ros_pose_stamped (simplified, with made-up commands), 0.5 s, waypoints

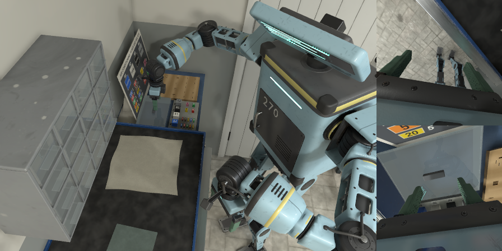R 378 -514 76, -1 1 -100, -50 -86 0, 74. L 415 207 251, 0 0 -100, 0 -100 0, 110. Base. Camera 727 544 1098, -31 -61 -73, -91 41 5
right_pose: {position: {x: 0.3781, y: -0.5140, z: 0.0763}, orientation: {x: -0.965, y: 0.261, z: 0.004, w: 0.003}}
right_gripper: {position: 0.0738}
left_pose: {position: {x: 0.4152, y: 0.2074, z: 0.2511}, orientation: {x: -1.000, y: -0.001, z: 0.000, w: 0.000}}
left_gripper: {position: 0.1100}
base: {forward: 0.0000, left: 0.0000, turn_left: 0.000}

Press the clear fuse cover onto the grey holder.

right_pose: {position: {x: 0.3941, y: -0.5133, z: 0.0690}, orientation: {x: -0.965, y: 0.261, z: 0.002, w: 0.001}}
left_pose: {position: {x: 0.4150, y: 0.2075, z: 0.2513}, orientation: {x: -1.000, y: -0.001, z: 0.000, w: 0.000}}
base: {forward: -0.0001, left: 0.0000, turn_left: 0.000}
